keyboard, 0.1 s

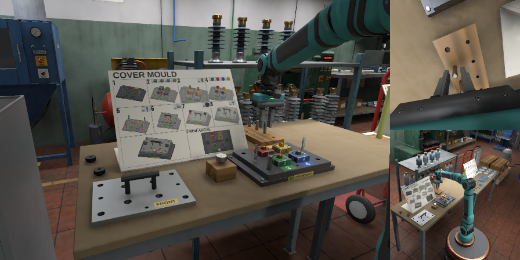R 277 257 906, 0 100 0, -96 0 -27, 26. Base. Camera 315, 0 30 95, 100 -1 0

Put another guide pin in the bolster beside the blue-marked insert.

> x26
